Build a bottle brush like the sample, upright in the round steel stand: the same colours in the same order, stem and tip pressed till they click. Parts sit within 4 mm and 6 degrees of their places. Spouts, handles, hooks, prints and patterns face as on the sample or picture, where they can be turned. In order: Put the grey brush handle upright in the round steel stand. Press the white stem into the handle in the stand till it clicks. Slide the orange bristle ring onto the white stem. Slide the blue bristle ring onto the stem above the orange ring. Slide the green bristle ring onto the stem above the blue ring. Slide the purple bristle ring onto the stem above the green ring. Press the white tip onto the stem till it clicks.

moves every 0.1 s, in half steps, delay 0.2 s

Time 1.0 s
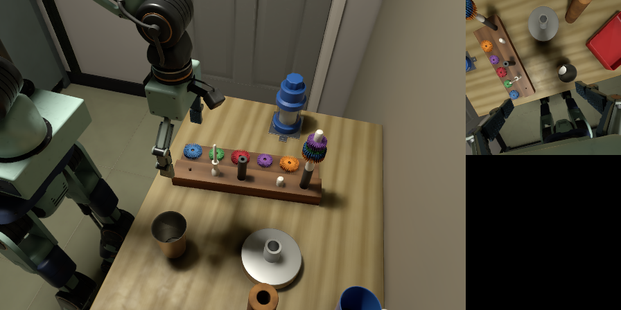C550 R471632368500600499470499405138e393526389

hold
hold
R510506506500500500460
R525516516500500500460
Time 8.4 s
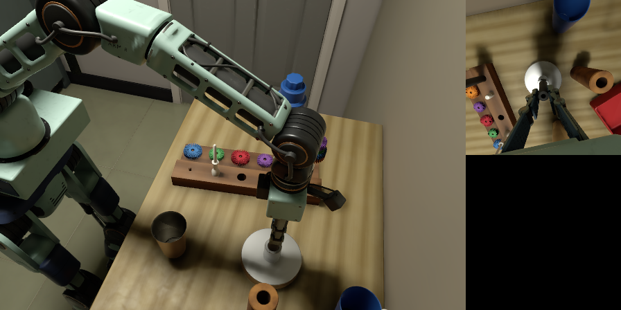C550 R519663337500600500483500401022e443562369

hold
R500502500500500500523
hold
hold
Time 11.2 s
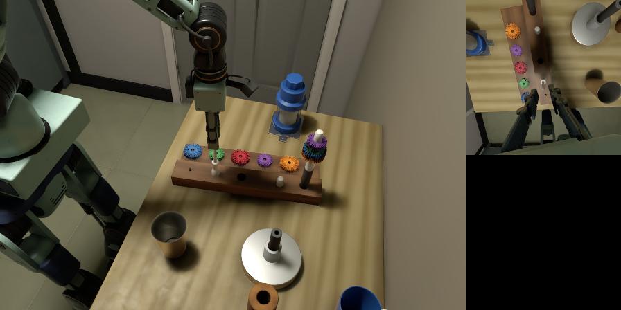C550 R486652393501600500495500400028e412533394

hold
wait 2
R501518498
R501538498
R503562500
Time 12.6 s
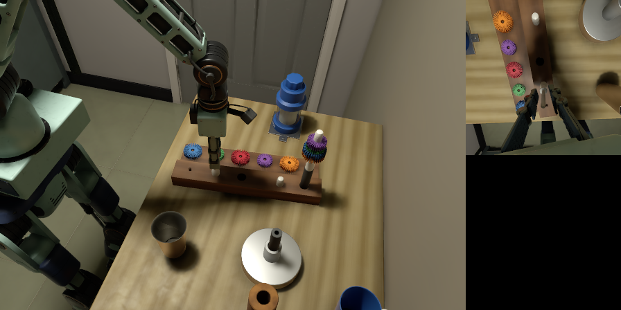C550 R486671393500600500495500400028e423539394

hold
hold
hold
hold
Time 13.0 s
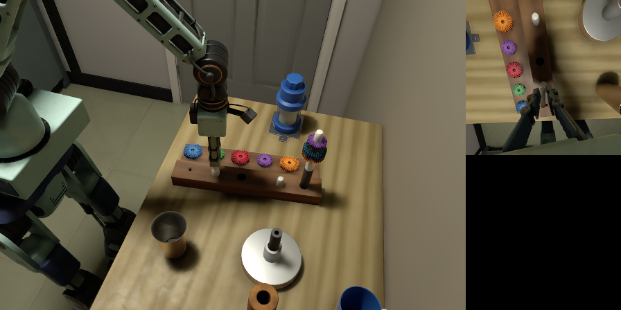C550 R486670393500600500495500400011e423539394

hold
hold
R500484500
R501468498
R504454493
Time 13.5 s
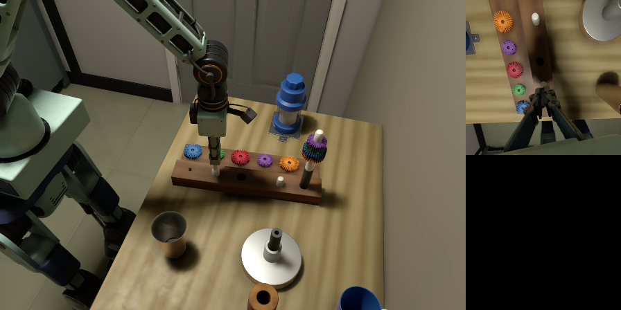C550 R486670393500600500495500400007e423539394

R510448482
R521440460
R534434442
R539436433
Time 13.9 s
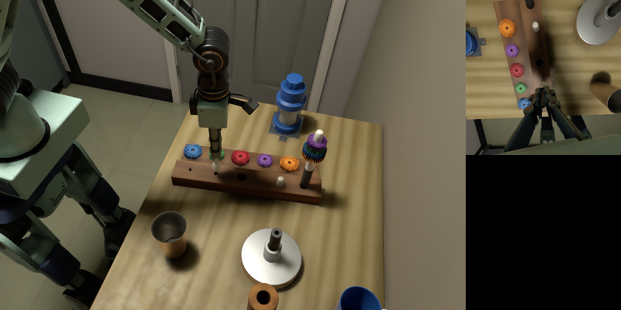C550 R488660390500600500495500400007e417536392

R543442429
R545446423
R548448420
R548454420
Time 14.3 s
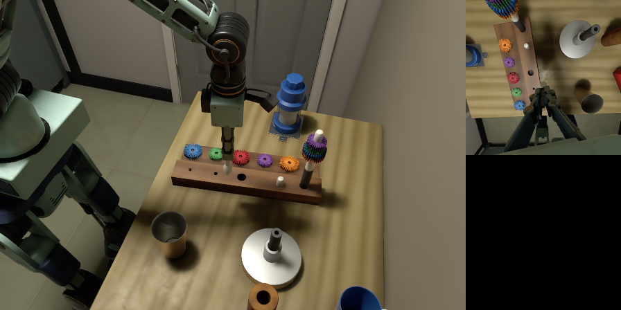C550 R497646375500600500495500400007e419537387

R549458418
R550466414
R551476412
R550490414
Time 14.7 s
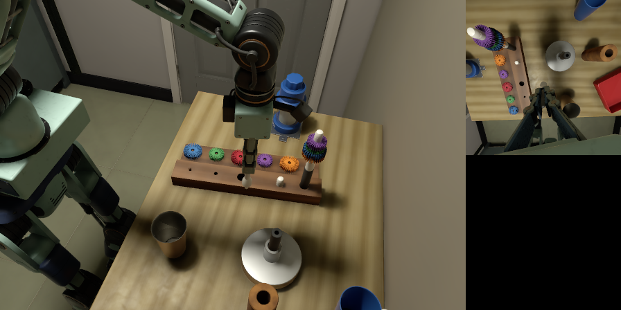C550 R507635357500600500495500400007e427543379

R546504421
R533516444
R519522469
R508514491
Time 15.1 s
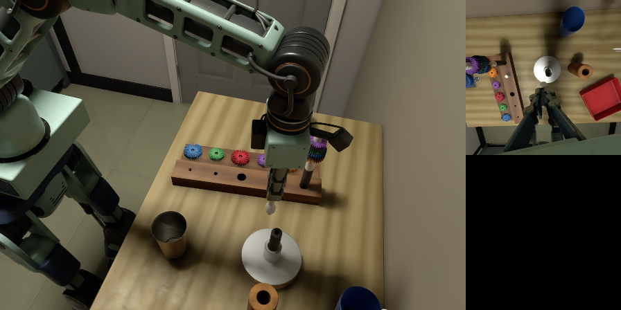C550 R517634341499600501495501400007e436552372

hold
hold
hold
R500500500
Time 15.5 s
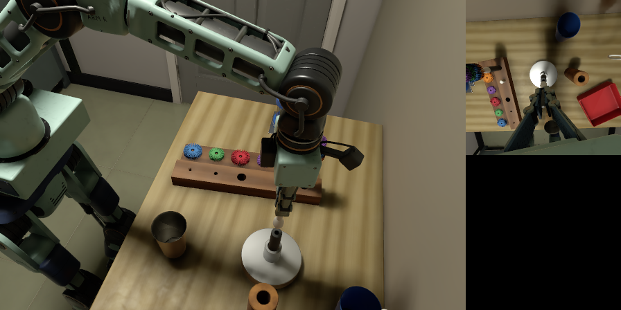C550 R519637337500600500495500400007e438556370

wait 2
R501512498
R503522500
R503526500
R503524500
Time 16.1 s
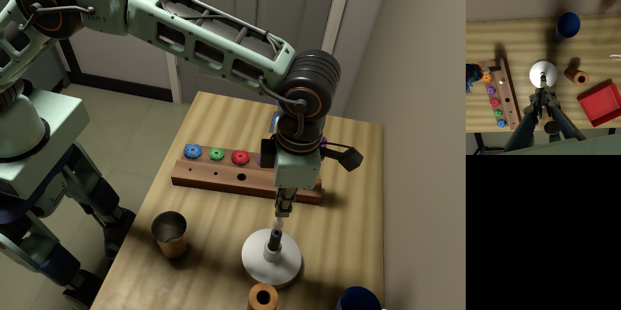C550 R519639336500600500495500400007e439556369

R500526500
R500530500
R500528500
R500526500
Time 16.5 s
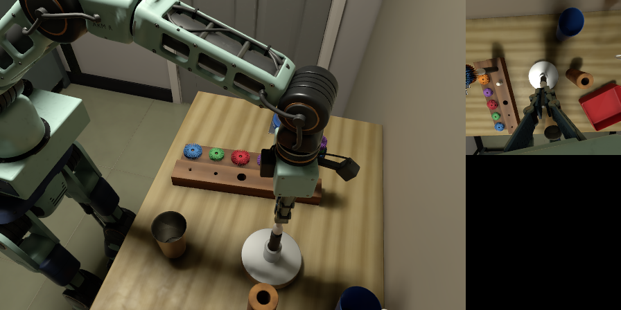C550 R519644336500600500495500400007e439557369

R500526500
R500534500500500500500
hold
R499528502
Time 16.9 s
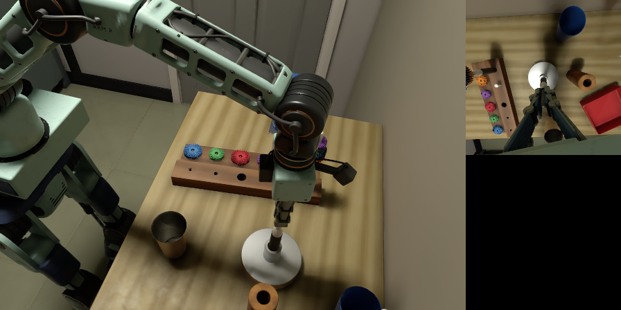C550 R520647336501600500495500400007e440558369

hold
hold
R500528500
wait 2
R500520500
R500512500
R500502500
